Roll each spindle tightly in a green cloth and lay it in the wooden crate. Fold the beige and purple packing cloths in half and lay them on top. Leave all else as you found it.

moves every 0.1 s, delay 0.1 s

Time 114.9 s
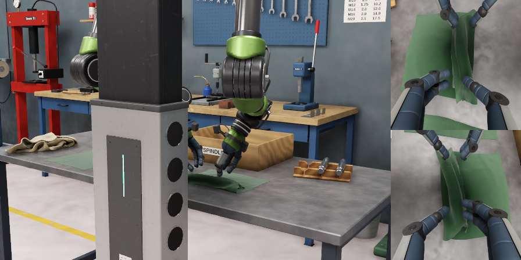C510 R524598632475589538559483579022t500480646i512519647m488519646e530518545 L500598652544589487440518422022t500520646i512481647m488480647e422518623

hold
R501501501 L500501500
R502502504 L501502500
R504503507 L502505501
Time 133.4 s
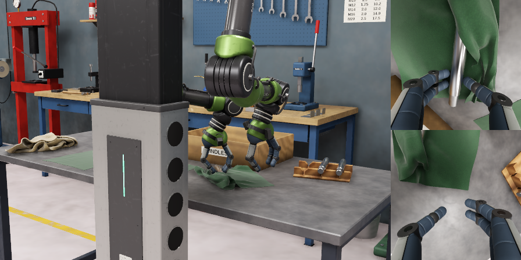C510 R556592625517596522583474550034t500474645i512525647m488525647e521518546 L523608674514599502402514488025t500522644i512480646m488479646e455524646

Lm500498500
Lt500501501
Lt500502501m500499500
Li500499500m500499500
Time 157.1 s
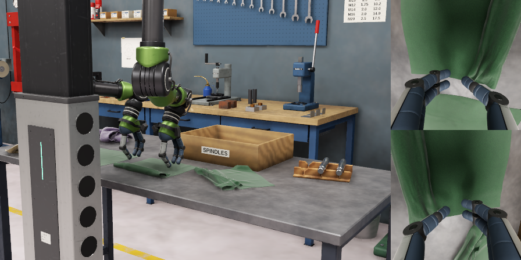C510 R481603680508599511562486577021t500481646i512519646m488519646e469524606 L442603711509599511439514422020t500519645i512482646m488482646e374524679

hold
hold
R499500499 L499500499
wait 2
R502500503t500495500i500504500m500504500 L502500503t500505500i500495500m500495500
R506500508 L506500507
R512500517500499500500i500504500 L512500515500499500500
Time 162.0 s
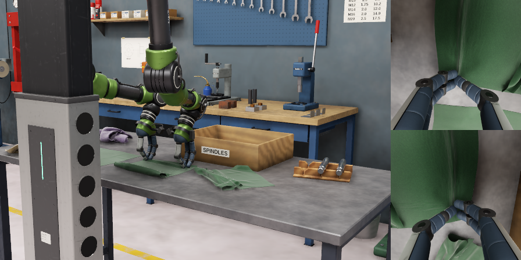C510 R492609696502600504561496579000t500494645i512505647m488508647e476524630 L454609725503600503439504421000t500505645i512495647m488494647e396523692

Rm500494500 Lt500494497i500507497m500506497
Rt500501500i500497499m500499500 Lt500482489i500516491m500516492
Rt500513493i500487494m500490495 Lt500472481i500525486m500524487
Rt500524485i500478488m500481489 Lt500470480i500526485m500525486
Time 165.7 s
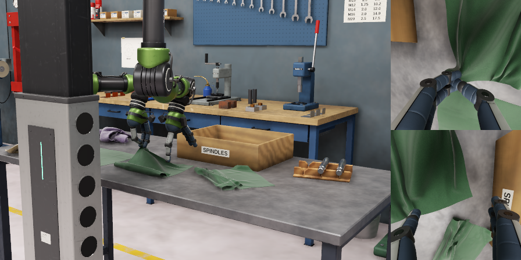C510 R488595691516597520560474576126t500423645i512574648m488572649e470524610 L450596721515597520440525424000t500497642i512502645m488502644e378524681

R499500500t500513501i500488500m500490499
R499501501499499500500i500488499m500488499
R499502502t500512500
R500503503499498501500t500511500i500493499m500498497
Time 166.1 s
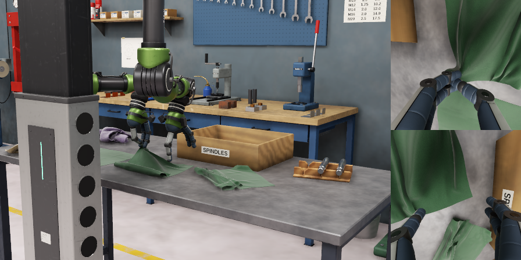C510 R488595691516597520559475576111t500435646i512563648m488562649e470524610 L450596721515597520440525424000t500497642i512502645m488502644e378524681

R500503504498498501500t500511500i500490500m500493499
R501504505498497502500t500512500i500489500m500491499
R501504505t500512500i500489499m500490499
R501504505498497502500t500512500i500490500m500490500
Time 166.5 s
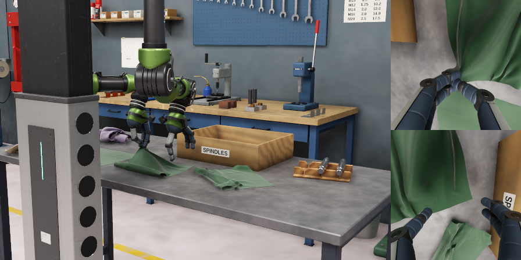C510 R488596693514597518558477578089t500448646i512553647m488555647e471524613 L450596721515597520440525424000t500497642i512502645m488502644e378524681

R501504504t500512500i500489500m500488500
R500504505498497501500t500512500i500488500m500488500
R500504504498497501500t500512500i500488500m500488500
R500504505498497501500t500505500i500488500m500488500
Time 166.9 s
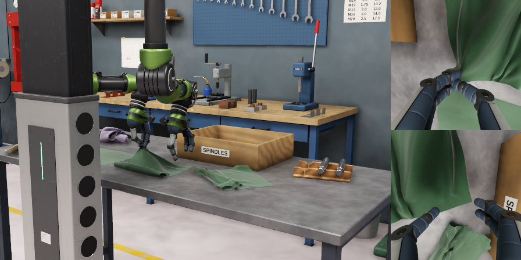C510 R489597694512598517556479580065t500461646i512542647m488544647e472524616 L450596721515597520440525424000t500497642i512502645m488502644e378524681

R501504505498497502500t500505500i500495500m500489500
R501505505498498502500i500495500m500495500
R500505504498498502500i500498500
R500505504498498501500t500510498i500492499m500494499
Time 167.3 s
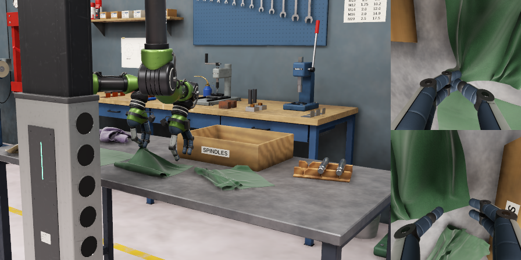C510 R489599696509599515554483583046t500468646i512532647m488532647e473524620 L450596721515597520440525424000t500497642i512502645m488502644e378524681

R499505504498497501500t500501500i500498500m500498500
R499505504498497501500t500499500
R499506503498497501500i500502500
R499506503498498501500
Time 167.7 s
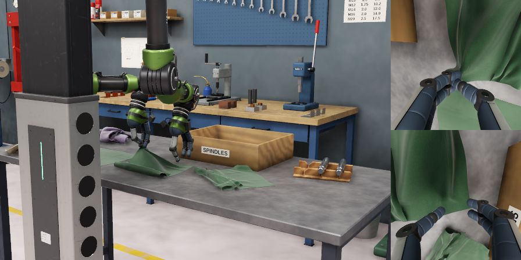C510 R489601697507599512551486585041t500471645i512529647m488529647e473524623 L450596721515597520440525424000t500497642i512502645m488502644e378524681

R499506502497498501500
R498506503498498501500t500499500
R498506503498498501500
R498506503498498501500
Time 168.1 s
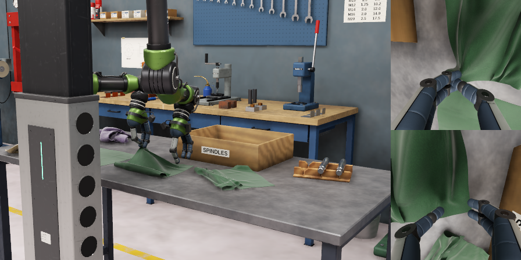C510 R489603698506599510549488586043t500469645i512530646m488530647e474524627 L450596721515597520440525424000t500497642i512502645m488502644e378524681

R499506502498498501500
R499505502498498501500
R499504502
R499503501499499501500
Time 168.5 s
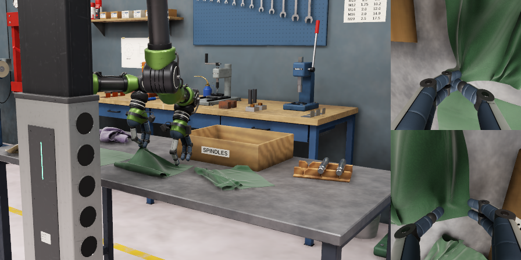C510 R488605699505600508548491587043t500469645i512530646m488530647e475524630 L450596721515597520440525424000t500497642i512502645m488502644e378524681

R499502500
hold
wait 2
R499503497499499501500
R498506495497499501500
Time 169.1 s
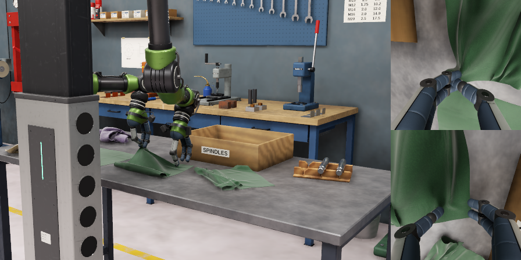C510 R488606700504600507547492588043t500469645i512530646m488530647e475524631 L450596721515597520440525424000t500497642i512502645m488502644e378524681

R498508495497500502500
R499508497497500501500
R499506498
R499504499
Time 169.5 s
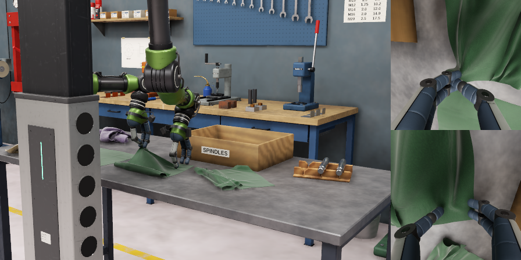C510 R488608699502600504547495588043t500469645i512530646m488530647e476523633 L450596721515597520440525424000t500497642i512502645m488502644e378524681

hold
hold
hold
R499502498t500504501i500495500m500495500
R499502497
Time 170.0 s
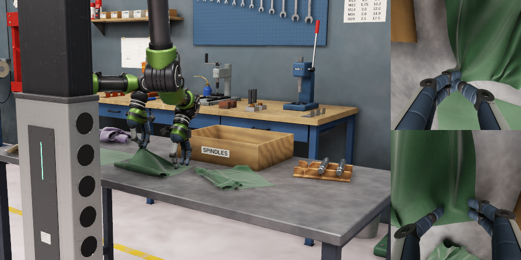C510 R488609698502600503547497588043t500470645i512530646m488530647e476523634 L450596721516597520440525424000t500497642i512502645m488502644e378524681

R498502496m500495500
R498502495501500500500t500505500i500495500m500495500
R498502495t500505500i500495500m500495500
R498502495t500505500m500495500
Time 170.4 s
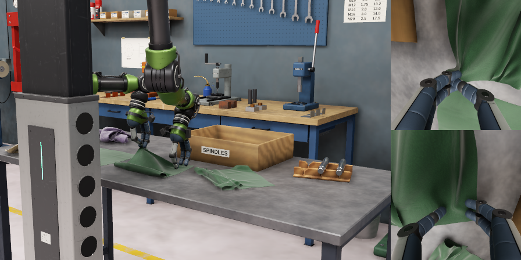C510 R487609698502600503547497588033t500474645i512525646m488524647e476523633 L450596721516597520440525424000t500497642i512502645m488502644e378524681

R497502495t500504500i500495500m500495500
R497502495t500504500i500495500m500495500
R497501495t500504501m500495500
R498501495t500503501i500495500m500495500
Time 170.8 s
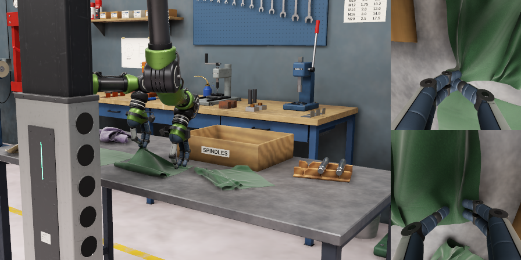C510 R487609696502600503547497588021t500480645i512519646m488519647e475524631 L450596721515597520440525424000t500497642i512502645m488502644e378524681

R498501495t500503501i500495500m500495500
R498501495t500504500i500495500m500495500 Lt500478484
R497501495t500504500i500495500m500495500
R497501495t500504501i500495500m500495500
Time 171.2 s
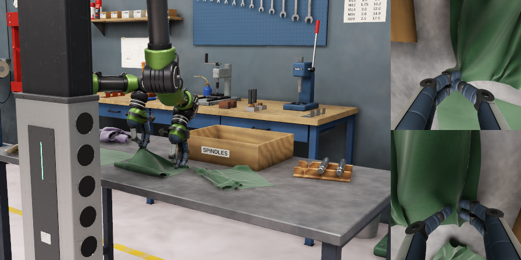C510 R486609695502600503547497588011t500485645i512514647m488513647e475524630 L450596721516597520440525424000t500497642i512502645m488502644e378524681

R497501495t500503501i500495500m500494500
R498501495t500504501i500495500m500495500
R498501496t500504501i500495500m500494500
Rt500504500i500495500m500494500
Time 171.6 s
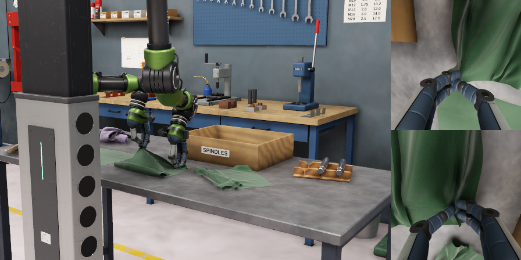C510 R485609694502600503547496588000t500491645i512509647m488507647e474524628 L450596721515597520440525424000t500497642i512502645m488502644e378524681

R499502497t500505500i500494500m500494500
R499502498t500505500i500494499
Rt500502499i500497499m500497499
Rt500507497i500494497m500493497
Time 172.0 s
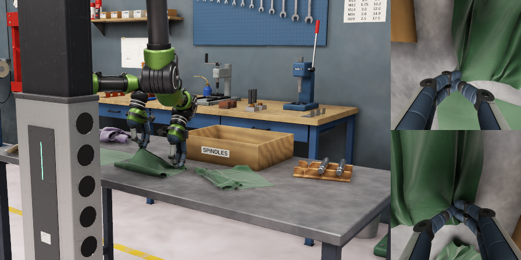C510 R485609694502600503547496588000t500493646i512505648m488504648e474524628 L450596721515597520440525424000t500497642i512502645m488502644e378524681

Rt500511495i500491496m500489495
Rt500513494i500489495m500488495
hold
Lt500508503i500494501m500494502
hold
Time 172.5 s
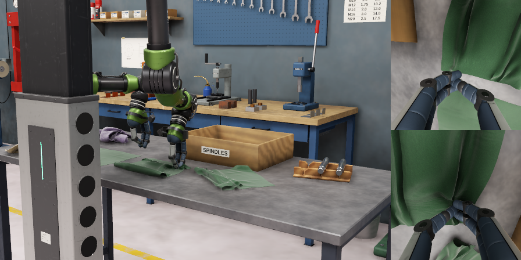C510 R485609694502600503547496588000t500495646i512503647m488503648e474524628 L450596721515597520440525424000t500497642i512502645m488502644e378524681

Li500495501m500495502
Lt500498499i500503498m500502499
Lt500497498i500505498m500504498
Lt500500499i500502499m500501499
R500500497501501500500 Lt500504501i500499500m500498501
R500498496502502499500 Lt500506502i500496501m500496502
R501493495505504497500 Li500497501
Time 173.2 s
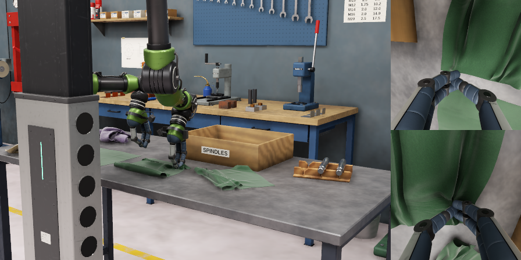C510 R485609694502600504547496588000t500495646i512503647m488503648e474524627 L450596721515597520440525424000t500499642i512499645m488500644e378524681

R501487493507506496500 Li500497501
R501482491509507495500 Lt500505501
R500480488509508495500 Li500497501m500496501
R499479487508508494500m500490495 Lt500506501i500496501
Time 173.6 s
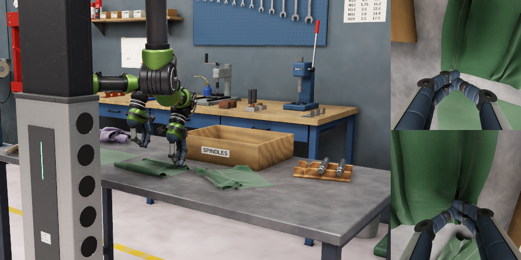C510 R485606692506599510551489585000t500496645i512502646m488501647e473525620 L450596721515597520440525424000t500500642i512499645m488499645e378524681

R498479487507508495500 Lm500495502
R498481488506507495500 Lt500506502
R499485490505505497500t500499500i500502500m500503499 Lt500506502i500495502m500494503
R499491494504503498500
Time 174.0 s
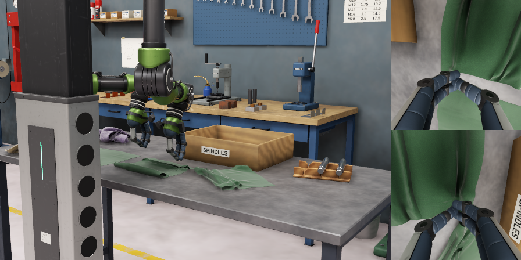C510 R485599688513598517558478579000t500496645i512502646m488501647e470524610 L450596721515597520440525424000t500501641i512499645m488500644e378524681

R499495497 Lt500506502m500493503
R499498498501501499500t500501499i500499499m500499499 Lt500507502i500494502
Rt500502499i500498499
Rm500498499
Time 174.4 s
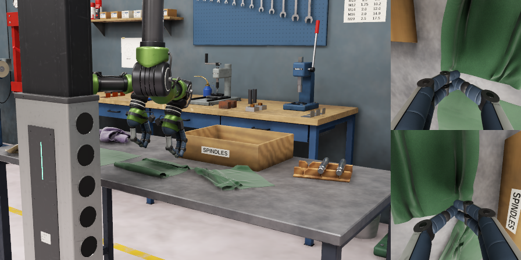C510 R485597687515597520559475576000t500495645i512504647m488504647e470524606 L450596721515597520440525424000t500501641i512499645m488500645e378524681

Rt500503499i500498499m500498499 Li500493503
hold
hold
Rt500502499 Lt500506502
Li500499500
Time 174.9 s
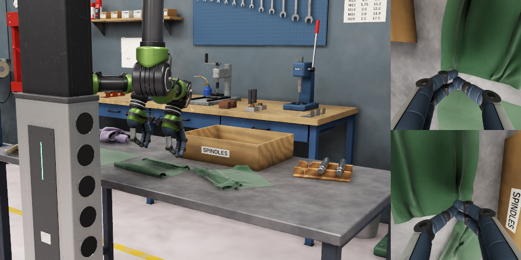C510 R485597687516597520559474576000t500496645i512504646m488504646e470524606 L450596721515597520440525424000t500505641i512494647m488497646e378524681

Lt500493497i500507496m500505497
Lt500481490i500517491m500515492
Lt500473484i500523487m500522487
Lt500511503i500497501m500497501
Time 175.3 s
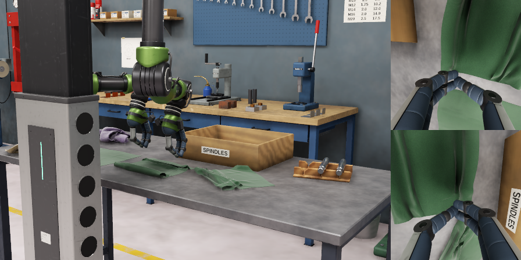C510 R485597687516597520559474576000t500496645i512504646m488504646e470524606 L450596721515597520440525424000t500503641i512497645m488497645e378524681

Lt500514504
Li500495502
hold
Lt500495498i500505498m500505498
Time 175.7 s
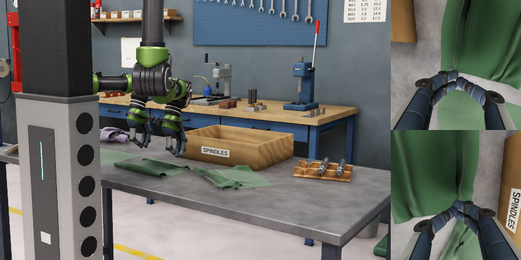C510 R485597687516597520559474576000t500496645i512504646m488504646e470524606 L450596721515597520440525424000t500511642i512495646m488495646e378524681

Lt500482492i500515493m500515493
Lt500473485i500522488m500522488
Lt500479488i500518490
Lt500487493i500512494m500512494
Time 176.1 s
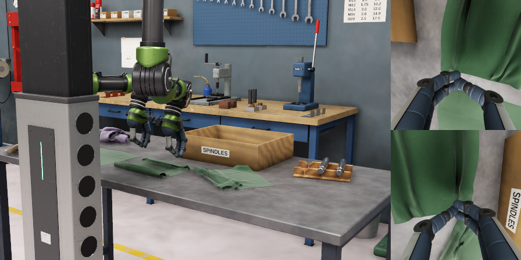C510 R485597687516597520559474576000t500496645i512504646m488504646e470524606 L450596721515597520440525424000t500504640i512501644m488501644e378524681

Lt500495497i500506497m500506497
Lt500501501i500501500m500501500
Lt500506503i500496502m500497502
Lt500509504i500494503m500494503
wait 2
Lt500498499i500502499m500502499
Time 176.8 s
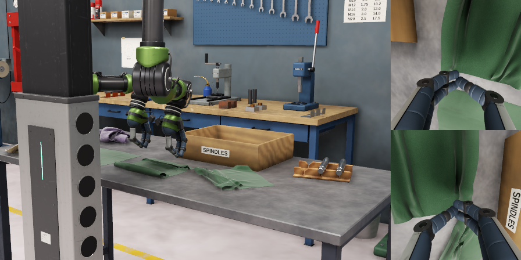C510 R485597687516597520559474576000t500496645i512504646m488504646e470524606 L450596721515597520440525424000t500510643i512496646m488497646e378524681

Lt500485492i500512493m500512493
Lt500475485i500520488m500521488
Lt500479487
Lt500488494i500511494m500511494
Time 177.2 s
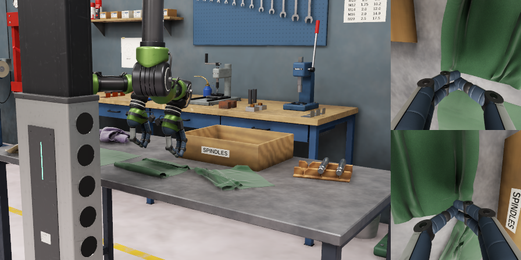C510 R485597687516597520559474576000t500496645i512504646m488504646e470524606 L450596721515597520440525424000t500504640i512500644m488501644e378524681

Lt500496499i500505498m500505498
Lt500502502i500500501m500500501
Lt500507503i500495502m500495502
Lt500509503i500494502m500494502
hold
Lt500505502i500497501m500497501
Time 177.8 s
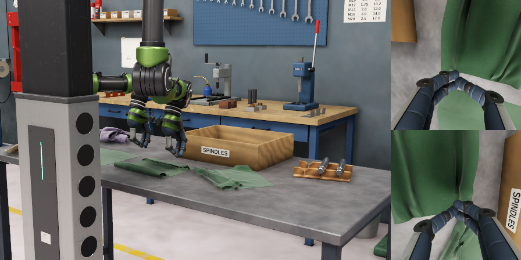C510 R485597687516597520559474576000t500496645i512504646m488504646e470524606 L450596721515597520440525424000t500509642i512497645m488497646e378524681

Lt500491497i500507497m500507497
Lt500479489i500517491m500517491
Lt500475485i500521488m500521488
Lt500482489i500515491m500516491
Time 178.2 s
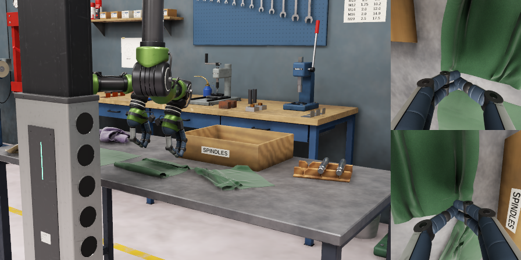C510 R485597687516597520559474576000t500496645i512504646m488504646e470524606 L450596721515597520440525424000t500504640i512500644m488500644e378524681

Lt500491495i500509495m500509495
Lt500497499i500504498m500504498
Lt500503502i500499501m500499501
Lt500509504i500494503m500494503
hold
Lt500507503
Lt500503502
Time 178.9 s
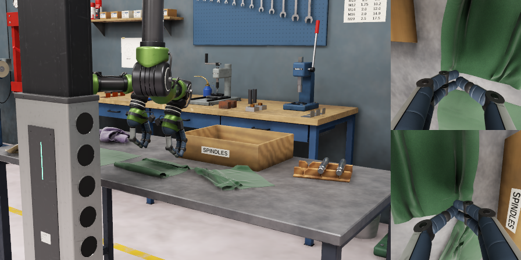C510 R485597687516597520559474576000t500496645i512504646m488504646e470524606 L450596721515597520440525424000t500510642i512496646m488497646e378524681

Lt500490496i500508496m500508496
Lt500479489i500517491m500517491
Lt500475485i500521488m500521488
Lt500482489i500515491m500516491
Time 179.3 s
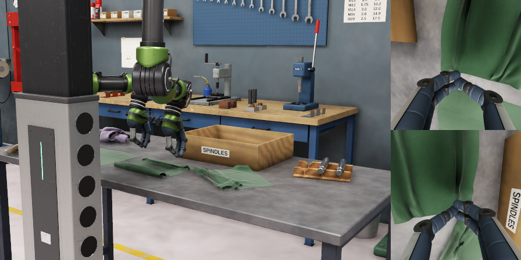C510 R485597687516597520559474576000t500496645i512504646m488504646e470524606 L450596721515597520440525424000t500504640i512500644m488500644e378524681

Lt500490495i500509495m500509495
Lt500497499i500504498m500504498
Lt500503501i500499500m500499500
Lt500508503i500495502m500495502
Lt500509503i500494502m500494502
R500501500t500492501i500508501m500508501 L500501499t500515504i500486504m500486504
R501501501499500501500t500476502i500520502m500520502 L500502499499500500500t500527504i500471504m500473504
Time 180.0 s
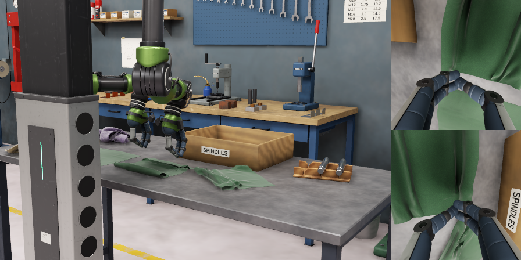C510 R485597687516597520559474576000t500496645i512504646m488504646e470524606 L450596721515597520440525424000t500508642i512497645m488498645e378524681

R501503502498500502500t500465501i500534501m500534501 L500503500498500501500t500532502i500468502m500467502
R502503503497500502500t500470500i500527500m500527500 L500504500498500502500i500473500m500473500
R502505503497500502500t500481499i500522499m500522499 L501505501497500502500i500482498m500480498
R503505504497500502500 L501507500497500503500
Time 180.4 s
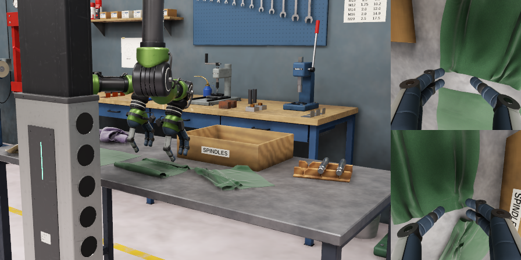C510 R486597687514597518560477577048t500466647i512531648m488531648e470524608 L450596721515597518440523424055t500539645i512467649m488467649e379524682

R503505504497500503500m500506499 L501507501496500503500m500495499
R503505504496500503500 L501507500496500503500
R503505503496500503500 L501506500496500503500
R503506504496500503500 L500506500497500503500t500499500m500501499
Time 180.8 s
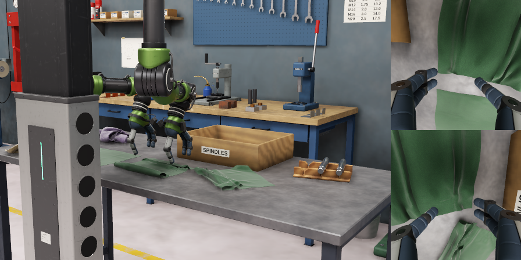C510 R487599689512598515560481577066t500458646i512541647m488541647e471524612 L451599722512598515439519423069t500544645i512458647m488457647e382524684

R503506504496500503500 L501506500497500503500
R503506504497500503500 L501507501497500502500i500501500
R502505503497500503500 L501507500496500502500
R502504503497500502500 L501506500497500502500
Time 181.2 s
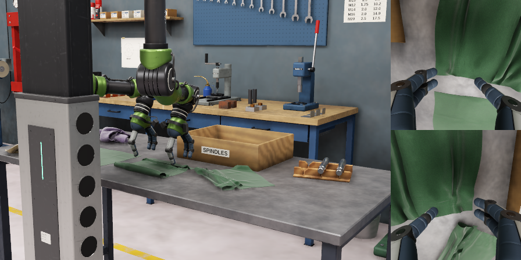C510 R488601690508599511561486578067t500458646i512542647m488542647e472525617 L451601722509599511439514422068t500544645i512457647m488459647e386524686

R502504503 L500504500497500502500
R501503502498500501500 L500503500498500502500
hold
R500500500
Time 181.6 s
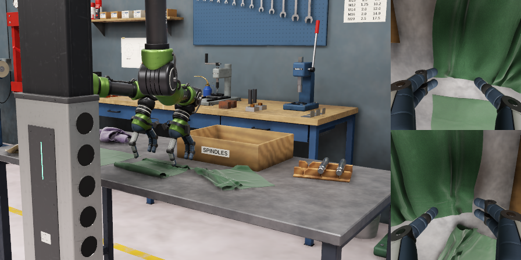C510 R489603691506600507561491579067t500458646i512542647m488542647e473524621 L451603722506600507438509422068t500543645i512458647m488459646e388524687

hold
hold
R500501498 L500501500
R499502498499500501500 L501502500
R499505496 L502505500499500501500
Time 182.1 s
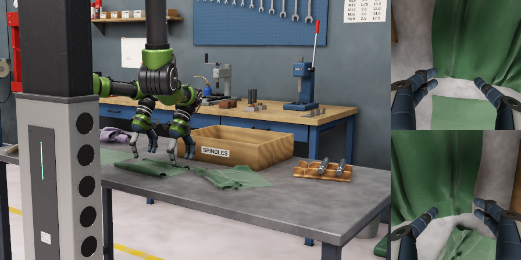C510 R489603691505600507561491579067t500458646i512542647m488542647e473524621 L451603722505600506438508422068t500543645i512458647m488459646e389524688

R499507495498500502500 L503507500498499502500
R500508494498500502500 L504508501
R500509494497500502500 L504509501498499502500
R500509495 L504509501498500502500
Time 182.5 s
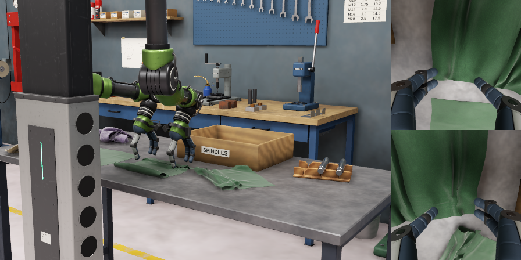C510 R489605690504600505561494579067t500457646i512542647m488542647e473524622 L452605722504600505439506421068t500543645i512458647m488459646e391524689

R500509496498500502500 L503509500497500502500
R500508498498500501500 L501508499
R500506499498500501500 L500506499498500501500
hold
